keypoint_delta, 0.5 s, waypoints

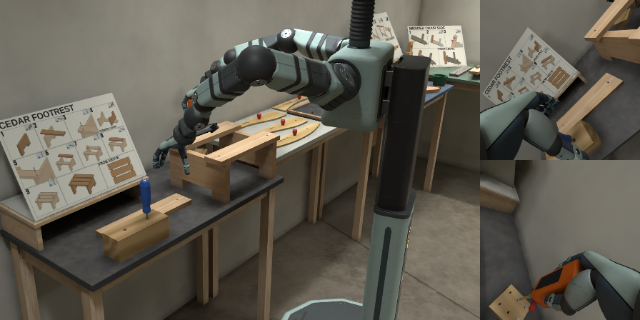R -174 626 2007, -3 100 -3, -98 -3 17, 36, tips 8 15 104, 17 62 105, 4 64 105, -10 66 102. L -184 616 1427, 0 100 0, 84 0 -55, 81, tips 12 11 103, 17 -90 104, 3 -90 105, -11 -90 102. Base. Camera 832, 1 38 92, 100 -2 0

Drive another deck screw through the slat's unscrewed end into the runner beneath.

R501507500485499503514500497t505537486i499479493m500488497r500495499 L500500500t500501500i500500500m500501500r500500500 B500500500
